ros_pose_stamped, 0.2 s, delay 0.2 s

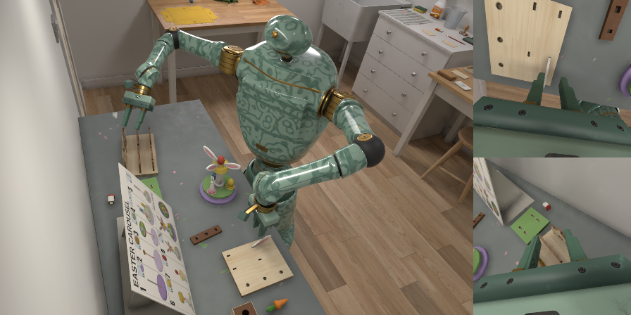R 505 -390 188, 72 26 -65, 33 -94 -1, 43. L 532 228 106, -2 -1 -100, -48 -88 1, 27. Base. Camera 1162 489 1023, -63 -38 -68, -59 80 10
right_pose: {position: {x: 0.5054, y: -0.3902, z: 0.1881}, orientation: {x: -0.894, y: -0.151, z: -0.414, w: 0.075}}
right_gripper: {position: 0.0426}
left_pose: {position: {x: 0.5318, y: 0.2278, z: 0.1056}, orientation: {x: 0.969, y: -0.247, z: -0.006, w: 0.006}}
left_gripper: {position: 0.0270}
base: {forward: 0.0000, left: 0.0000, turn_left: 0.000}

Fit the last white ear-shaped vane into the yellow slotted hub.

right_pose: {position: {x: 0.5056, y: -0.3904, z: 0.1879}, orientation: {x: -0.894, y: -0.151, z: -0.414, w: 0.075}}
left_pose: {position: {x: 0.5344, y: 0.2359, z: 0.0808}, orientation: {x: 0.967, y: -0.256, z: -0.007, w: 0.006}}
base: {forward: -0.0001, left: -0.0001, turn_left: 0.000}
